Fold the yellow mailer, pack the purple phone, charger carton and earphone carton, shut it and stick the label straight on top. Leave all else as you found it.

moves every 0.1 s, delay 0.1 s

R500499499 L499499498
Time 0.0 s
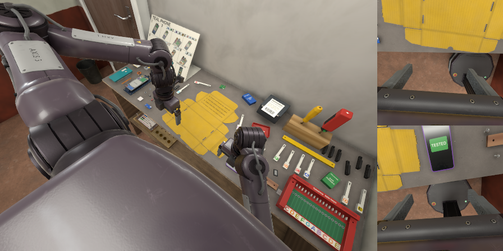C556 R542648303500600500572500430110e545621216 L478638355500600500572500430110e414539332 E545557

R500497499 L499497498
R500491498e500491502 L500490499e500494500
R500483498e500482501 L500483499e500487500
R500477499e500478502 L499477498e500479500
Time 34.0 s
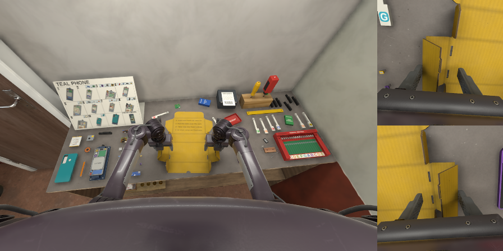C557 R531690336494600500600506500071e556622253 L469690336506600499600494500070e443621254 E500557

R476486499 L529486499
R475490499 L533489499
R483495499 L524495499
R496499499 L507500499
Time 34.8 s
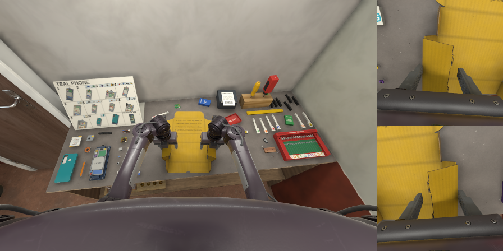C557 R529687336493600500600507500070e554622252 L471687336507600499600493500070e445622254 E500557

R514505499 L485505499
hold
hold
hold
R501495501504496498497 L497496494506500501460
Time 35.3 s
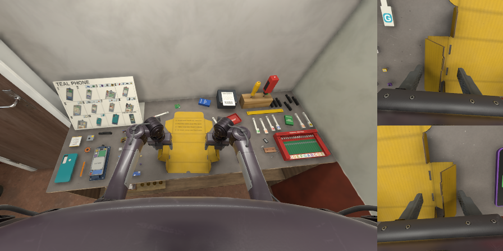C557 R533688336493600500600507500070e555622252 L467688336507600499600493500070e444622253 E500557

R502489505508492497500 L494491487512499503460
R504482508513486495500 L493485477518499504460
R504477510517480493500 L495481468522500504500
R503477512516476493500 L502483458518500503460e425476467
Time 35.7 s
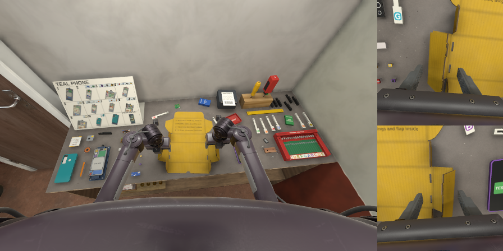C557 R534683339498599514599499517068e567622249 L465684329502598520600498500056e422620236 E500557

R501481514513473494500 L511487454512500501460
R499489516507470495500e522490521 L525493459506500500466
R497498515499468495500 L536498466502500500500
R495504515494467495500 L546501474501500500500
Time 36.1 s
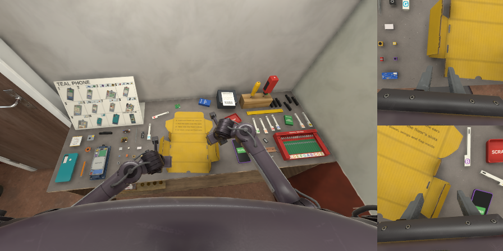C557 R534676346498596528582486556067e577618259 L472679312500594535600500500030e403611238 E500557

R492506514492467495500 L552504478
R492507513491467494500 L555505480
R492507512491467494500 L556507482499501500500
R493506511491468494500 L556510487496500500500
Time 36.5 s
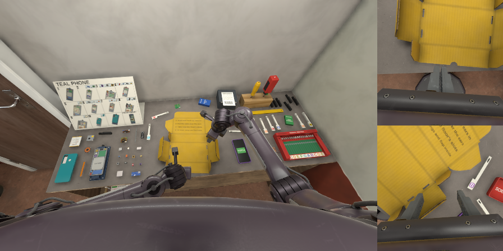C557 R530680352495599512537491592067e570612275 L497681302500593536600500500000e413615254 E500557

R493505510492471495500 L556514493493500500500
R495503508494478496500 L554516496492500500500
R497502505496485497500 L549516498492501499500
R498500502498492499500 L538512499493501499500
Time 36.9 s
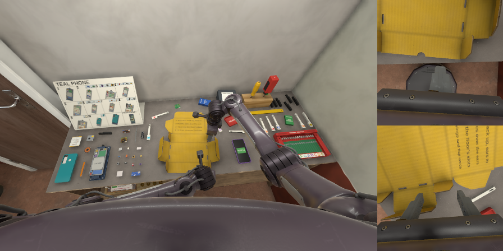C557 R528682356500600501502499600067e564604287 L521688301500597525600501500000e438621253 E500557

R499499500 L524508498495500500500
L511503499
L503500499
L499499500500500499500
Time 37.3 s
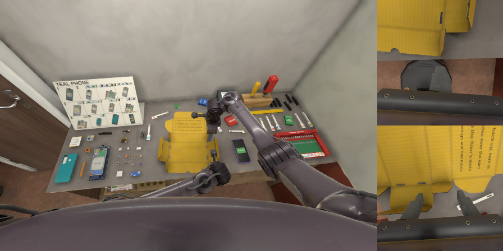C557 R527682357499600500500500600067e563604288 L527691301499598521600501500000e446622253 E500557

hold
hold
L500499499
hold
R499499498
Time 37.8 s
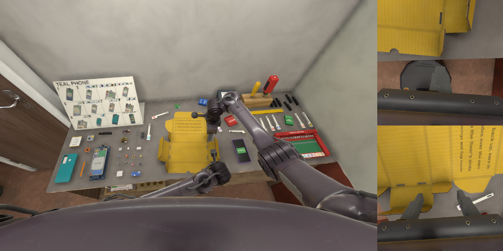C557 R527682357499600500500500600067e564604288 L528691301500598520600500500000e446622253 E500557

hold
hold
R498508499500500499500 L498504501
R498518500 L498509503
R499522500 L498511504500501500500
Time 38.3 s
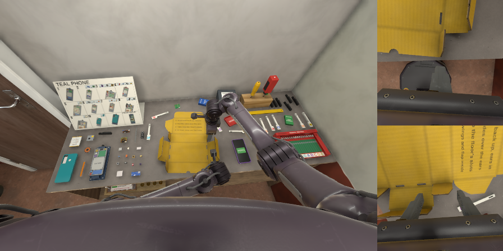C557 R527687357500600500500500600067e563603289 L527693301500598520600500500000e447622253 E500557

R499521499500501500500 L498510504
R499517498 L498506504
R499512498 L499501505
R500506497 L499500505
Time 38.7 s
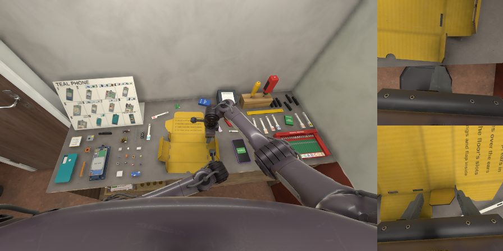C557 R527695357500600500501500600067e561603289 L527696304500598520600500499000e448621253 E500557

R500501496 L500499504
R500499495 L500499503
R500498494 L500499503501500500500
L499497503503500500500
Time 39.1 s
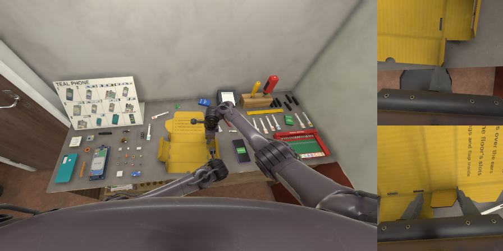C557 R527695356500600501501499600068e562604288 L527696305500598521600500499000e448621254 E500557

R499498495 L498495504505500499500
R498497495 L497494506508500499500
R499497494 L497492508511499500500
R499498494 L498491512514499500500
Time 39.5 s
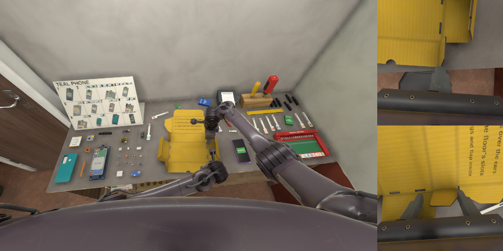C557 R527693355500600501501499600068e563605288 L527693307500594533600500499000e445621258 E500557

R499498494 L498491515516500500500
R500498493 L497493517517500500500e494488532
R500499492 L497494520518499500500
R500499493 L497495522519499500500
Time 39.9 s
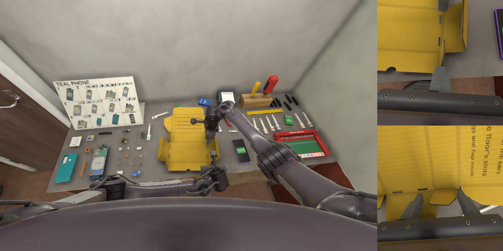C557 R527692355500600502501498600069e564605287 L527689313501583555600500499000e442616271 E500557

R500499493 L497495522519500500500
R500498492 L497497520518500500500
R500497491 L497498517517499500500
R500497491 L497500517515499500500
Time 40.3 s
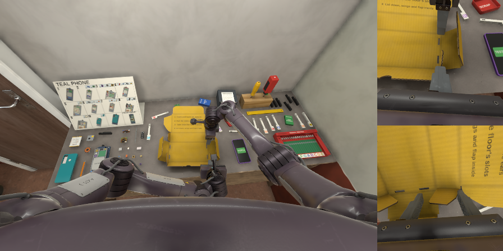C557 R527691354500600501501499600069e565606286 L527686320501567574600500499000e448610281 E500557

R500497491 L497502517513500500500
R499496489 L497504514510500500500
R499496488 L497506511
R498496486 L497507505502500501500
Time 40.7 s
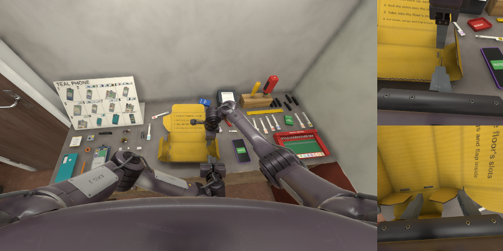C557 R526689351500600501501499600068e566607284 L527685324502558582600499499000e454608283 E500557

R499496484 L496507501
R500496482
R500497481
R499499482
